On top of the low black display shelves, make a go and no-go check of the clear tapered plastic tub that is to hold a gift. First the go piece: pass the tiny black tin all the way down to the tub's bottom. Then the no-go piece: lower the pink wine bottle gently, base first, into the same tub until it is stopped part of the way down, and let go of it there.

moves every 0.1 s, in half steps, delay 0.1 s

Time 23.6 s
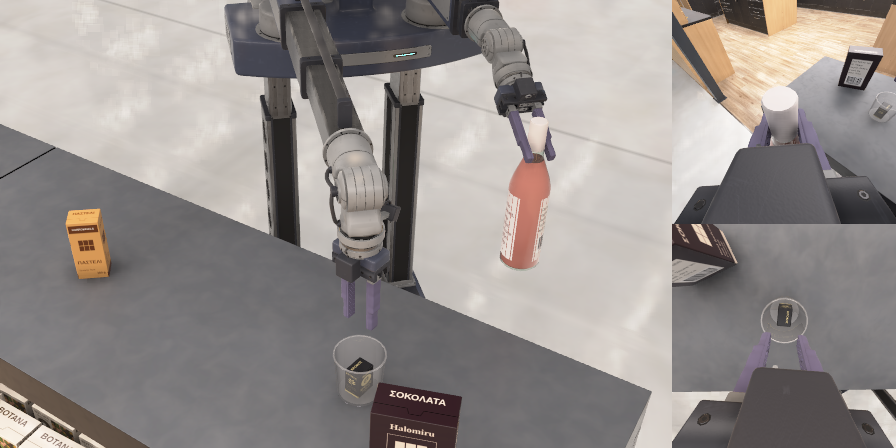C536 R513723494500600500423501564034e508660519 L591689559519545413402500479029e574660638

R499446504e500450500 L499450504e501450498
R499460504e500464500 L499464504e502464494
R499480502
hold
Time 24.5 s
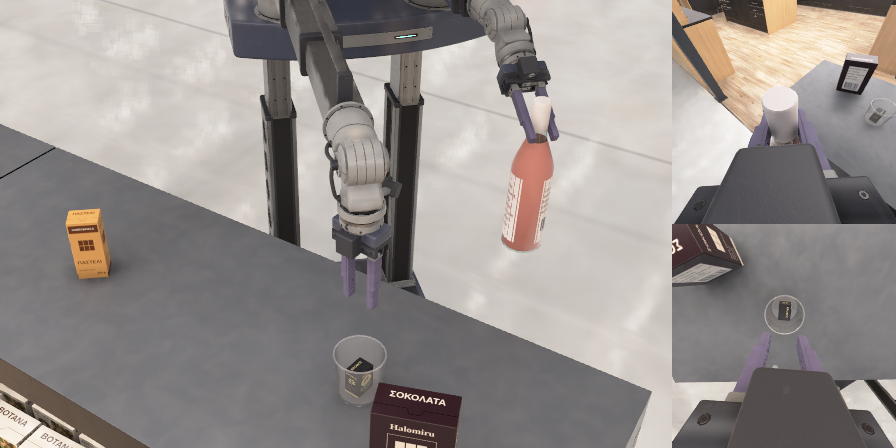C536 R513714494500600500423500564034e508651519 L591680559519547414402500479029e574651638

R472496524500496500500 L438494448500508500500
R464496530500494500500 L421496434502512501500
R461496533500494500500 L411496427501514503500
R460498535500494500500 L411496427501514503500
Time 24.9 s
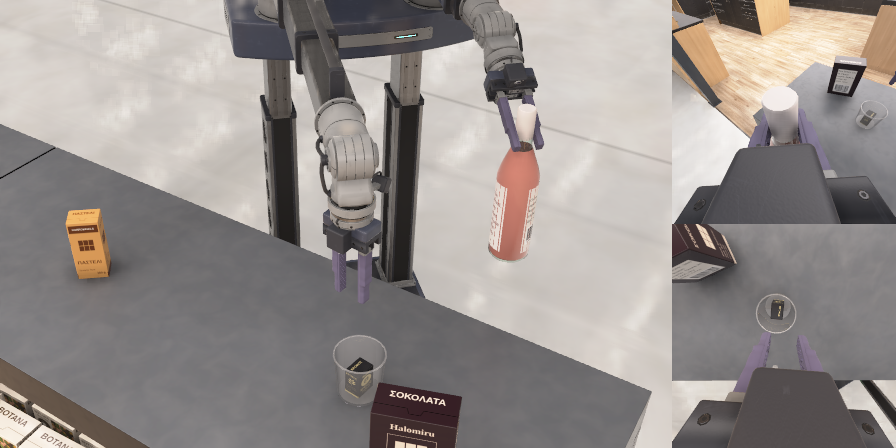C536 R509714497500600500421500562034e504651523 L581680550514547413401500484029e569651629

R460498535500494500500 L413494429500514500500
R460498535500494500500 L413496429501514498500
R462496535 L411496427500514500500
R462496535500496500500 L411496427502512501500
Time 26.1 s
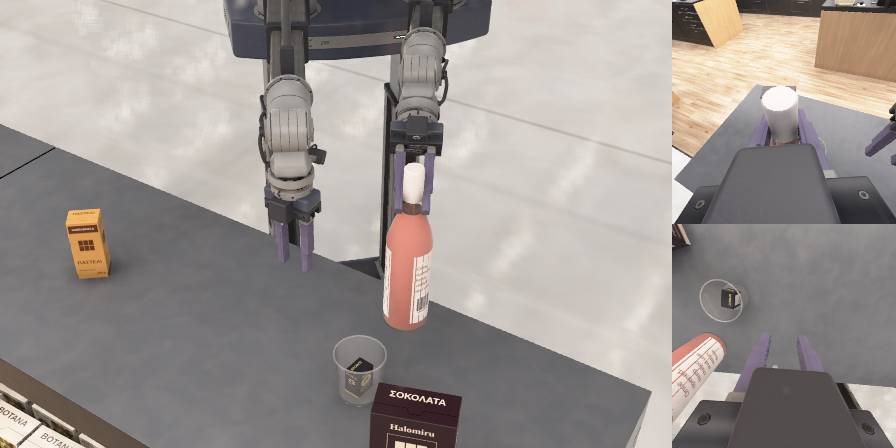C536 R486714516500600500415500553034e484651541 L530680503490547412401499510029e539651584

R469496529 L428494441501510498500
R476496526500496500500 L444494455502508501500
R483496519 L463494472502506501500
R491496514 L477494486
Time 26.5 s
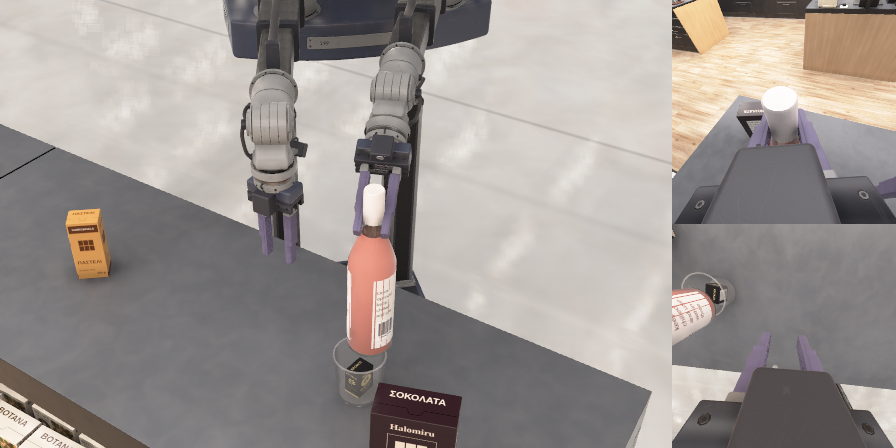C536 R480714520500600500413500550034e478651547 L516680491485547413402500517029e530651570

L491494497501502498500
R501496504
hold
hold
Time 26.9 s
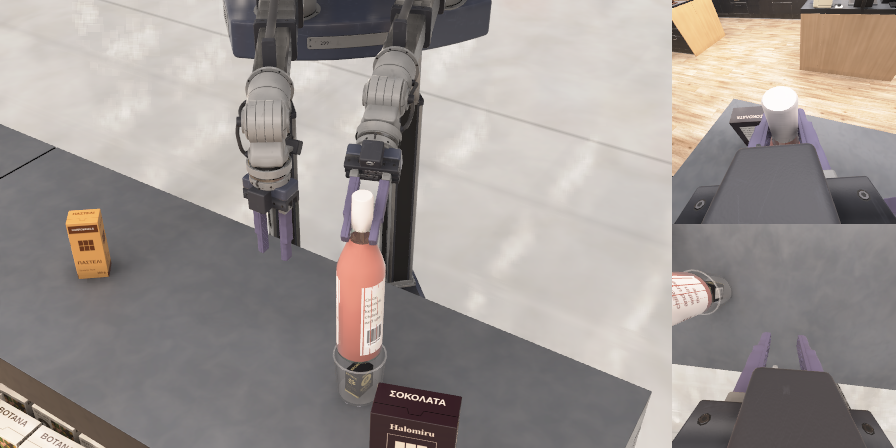C536 R478714522500600500413500550034e477651548 L512680487482547413402500520029e528651567

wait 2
R501498504 L502496505
R501500504 L502498505
R501502504 L501500504
R501502503 L500500506
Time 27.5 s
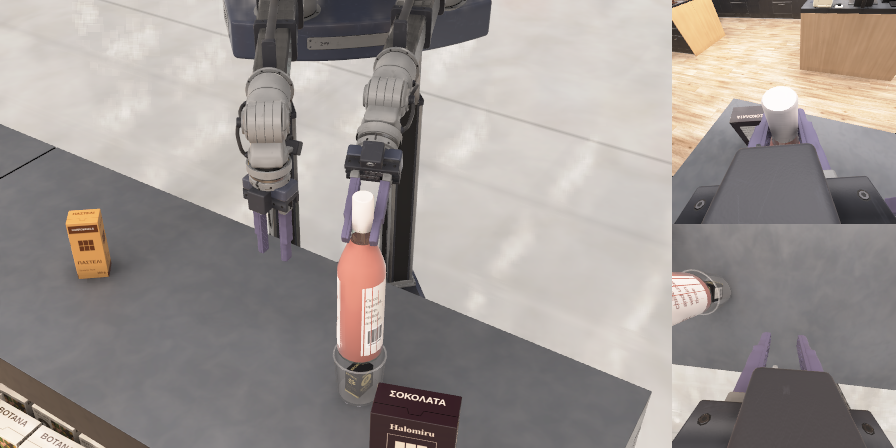C536 R478714522500600500413500550034e477651548 L512681487482547413402500520029e528651567

R501502503 L500500506
R501502503 L502500507
R501504504 L502502505
R501506504 L502502505
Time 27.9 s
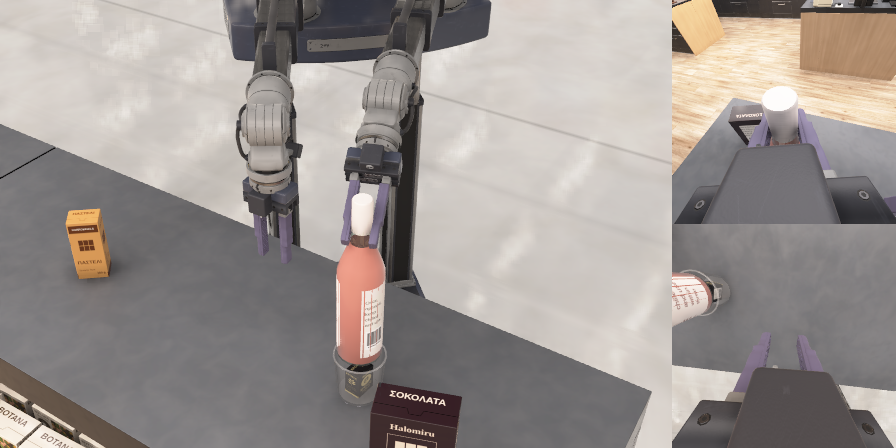C536 R478715522500600500413500550034e477652548 L512682488482547413402500520029e528652567

R501506504e502512501 L502504505e500512500
R501508503e502512501 L502504505e501512498
R501510503e502514501 L501506504e501514498
R503508503e502512501 L501504504e499512497
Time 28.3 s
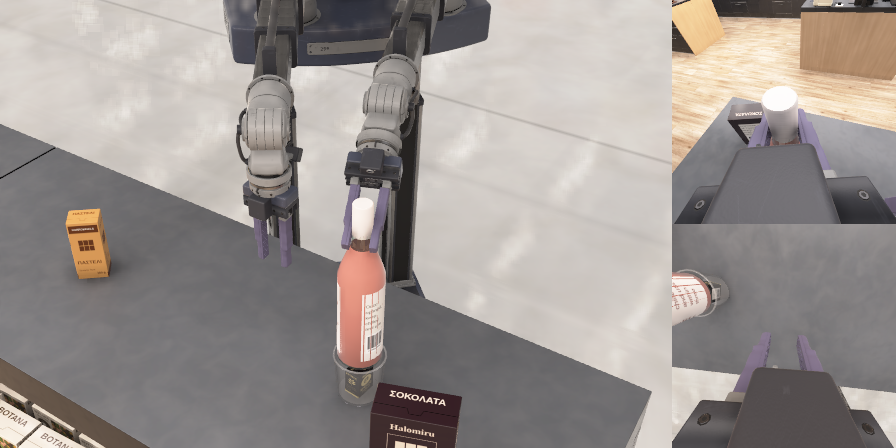C536 R478717522500600500413500550034e477654548 L512684487482547413402500520029e528654567

R502506505e502512501 L500504506e499512497
R501506504e502512501 L502504507e501512498
R501508504e500512500 L502506507e501512503
R501508504e500512500 L502506505e501512498
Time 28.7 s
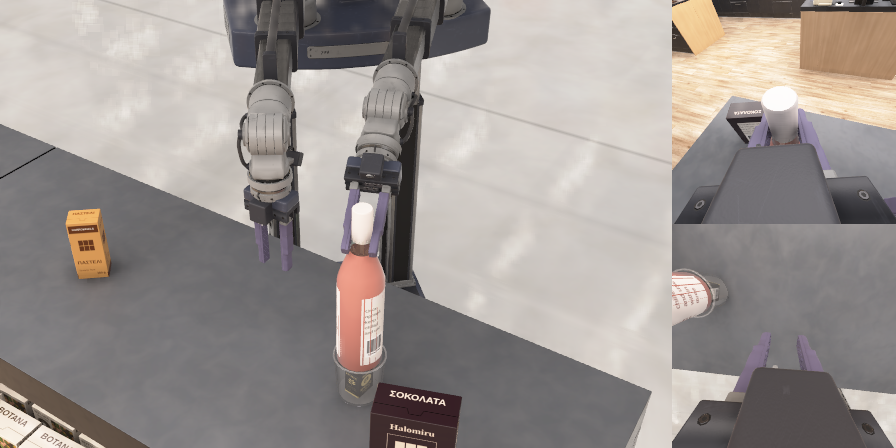C536 R478720522500600500413500550034e477656548 L512686487482547413402500520029e528656567

R501508503e502512501 L502506505e501512498
R501506503e502512501 L501504504e499512497
R501506503e502512501 L500504506e499512497
R501506504e502510501 L500504506e499510497
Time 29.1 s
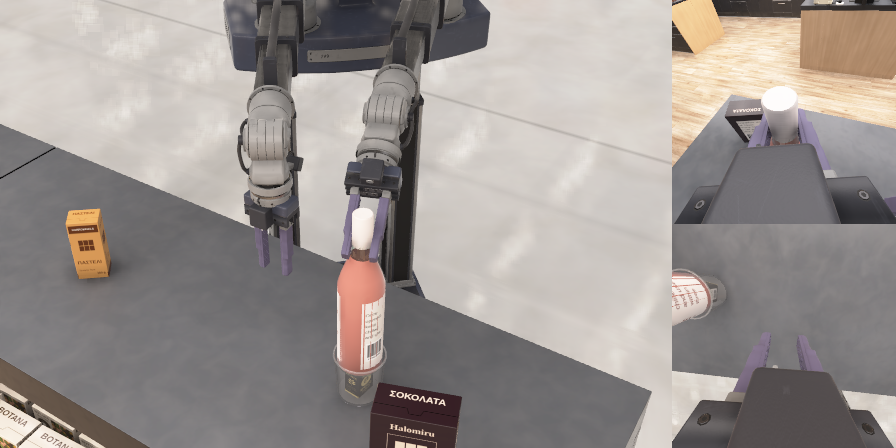C536 R478722522500600500413500550034e477658548 L512689487482547413402500520029e528658567

R501506504e502510501 L502504505e501510498
R501506504e502510501 L502502505e501510498
R501504503e502508501 L502502505e502508501
R501504503e502508501 L501500504e501506498
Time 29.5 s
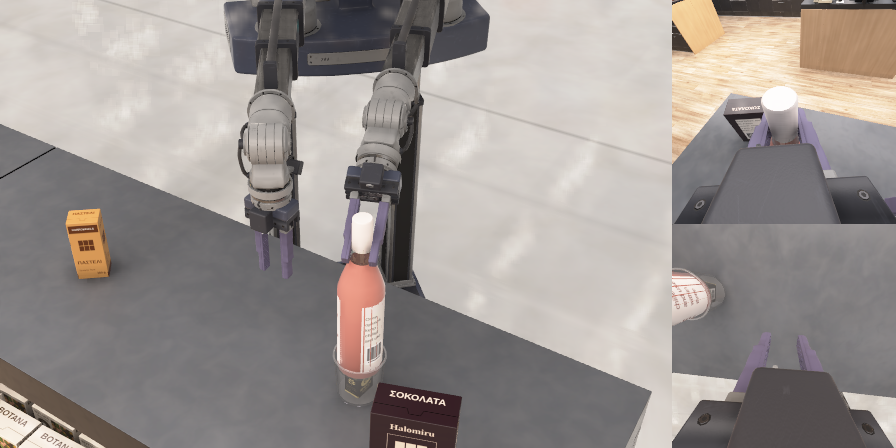C536 R478723522500600500413500550034e477660548 L512690487482547414402500520029e528660567

R501504504e502508501 L501500504e501508498
R501502504e502506501 L501498504e501506498
Re502506501 L502498507e500506500
R501502503e502506501 L502500505e501506503
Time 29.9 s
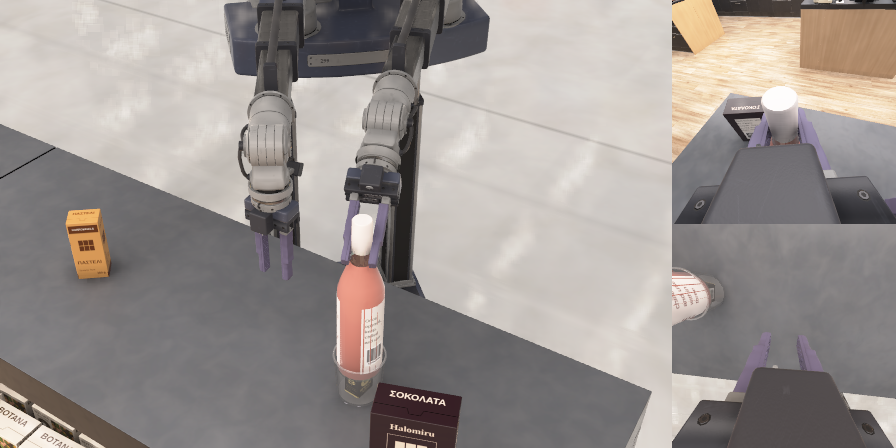C536 R478724522500600500413500550034e477661548 L512691487482547413402500520029e528661567

Re502508501 Le500508500
R501496503 L501492504500500500500
hold
L501492503
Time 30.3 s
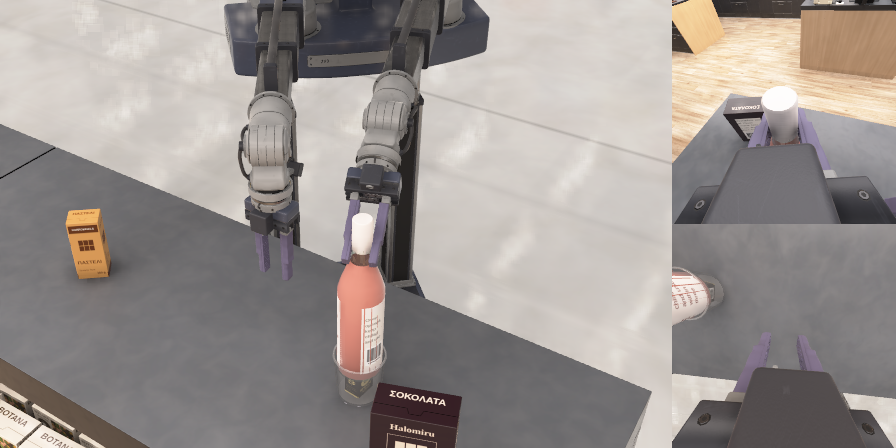C536 R478724522500600500413500550034e477662548 L512691488482547413402500520029e528662567

R501496504
hold
L501492504500500500523
L501496504
hold
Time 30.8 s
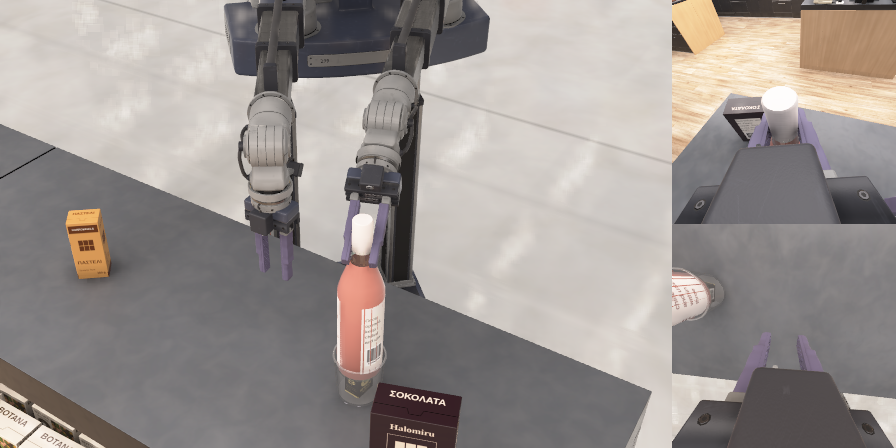C536 R478724522500600500413500550034e477661548 L512691488482547413402500520029e528661567

L501496504
hold
hold
hold
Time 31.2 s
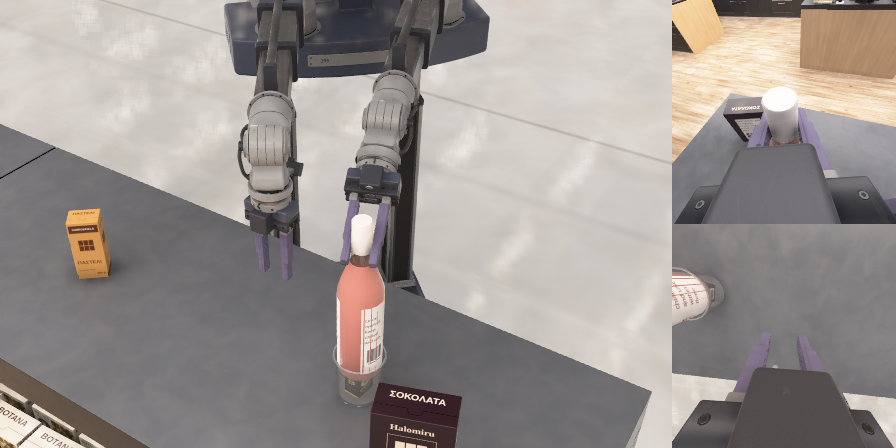C536 R478724522500600500413500550034e477661548 L512691487482547413402500520035e528661567

hold
hold
L504498514
L508498532
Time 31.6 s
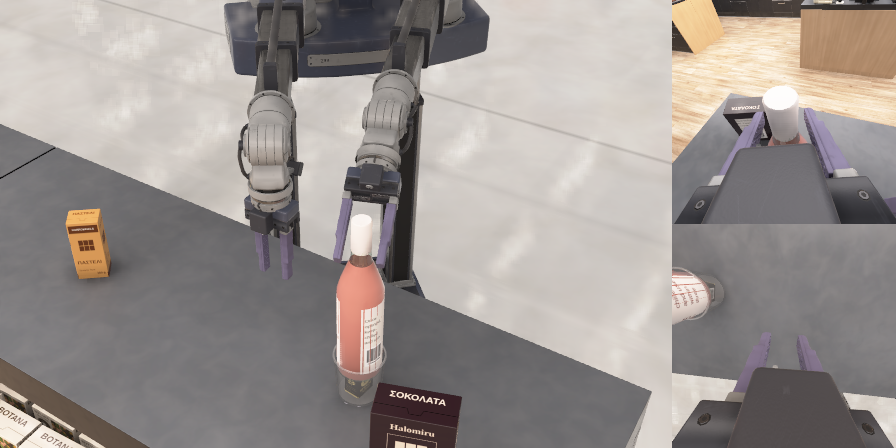C536 R478724522500600500413500550034e477661548 L512691488482547413402500520052e528661567

L512498555
L517498574
L518498582
L518498587
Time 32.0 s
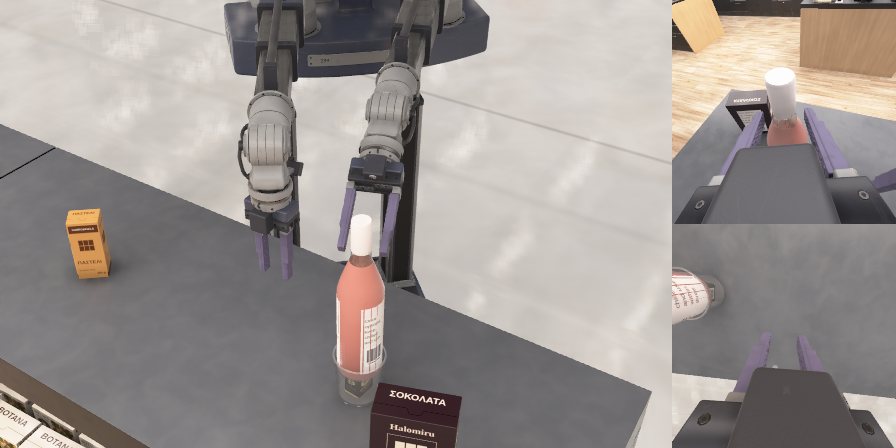C536 R478724523500600500413500550034e477661548 L514691497482547413402500520052e530661576

L515498573
L511498555
L507498530
hold
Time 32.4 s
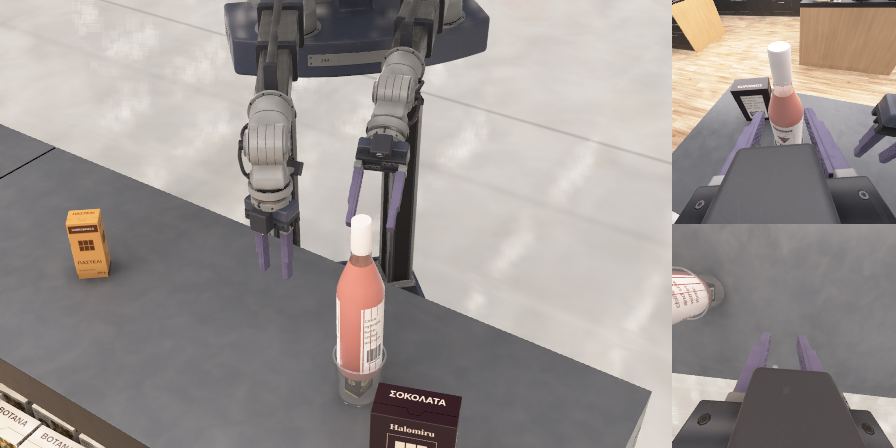C536 R478724523500600500413500550034e477661548 L517691511482547413402500520052e532661590

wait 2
L501498503
hold
L503498503
hold
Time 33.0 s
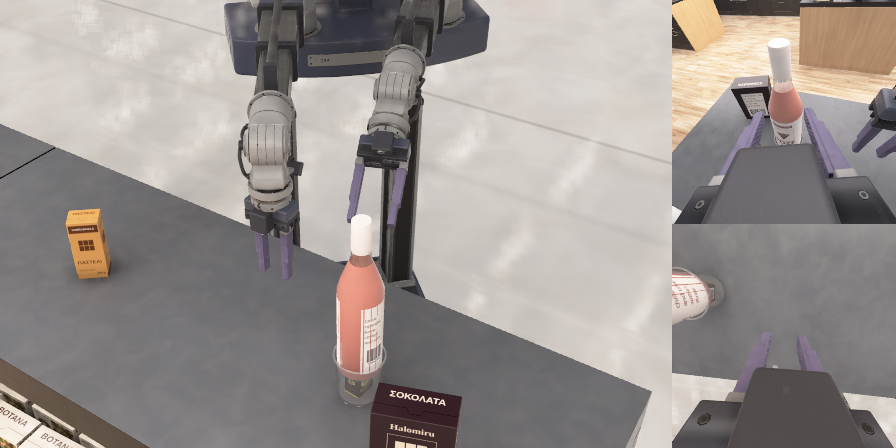C536 R478724523500600500413500550034e477661548 L517691512482547413402500520052e533661591

hold
hold
hold
hold
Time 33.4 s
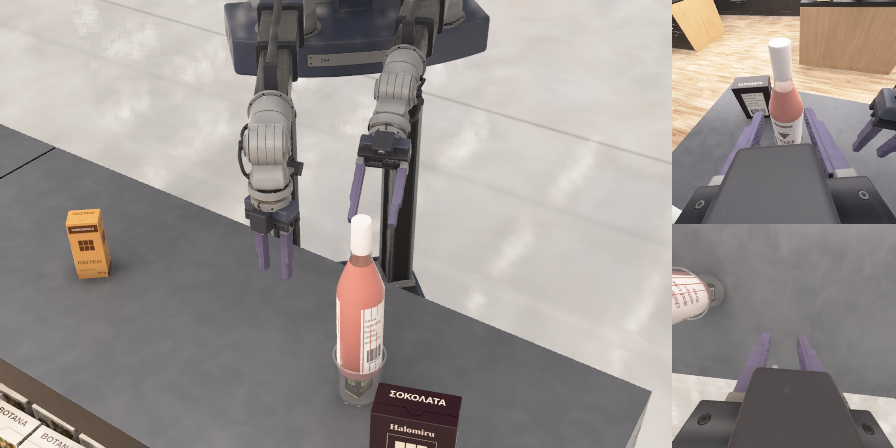C536 R478724523500600500413500550034e477661548 L517691512482547413402500520052e533661591

hold
hold
hold
hold
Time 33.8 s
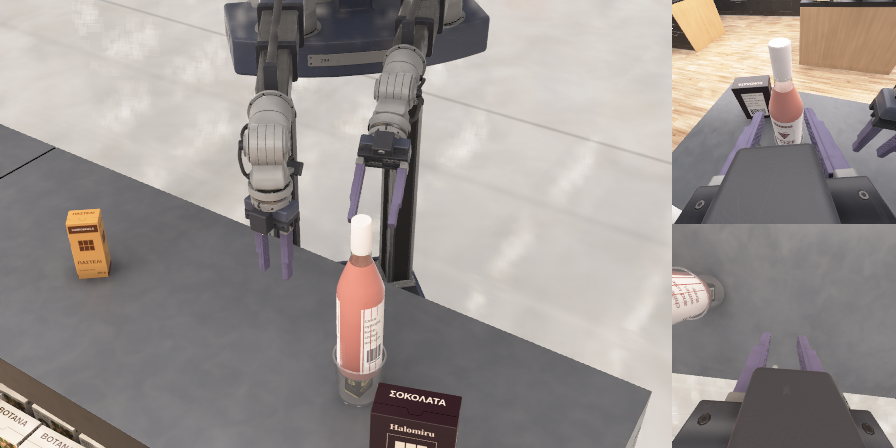C536 R478724523500600500413500550034e477661548 L517691512482547413402500520052e533661591

done
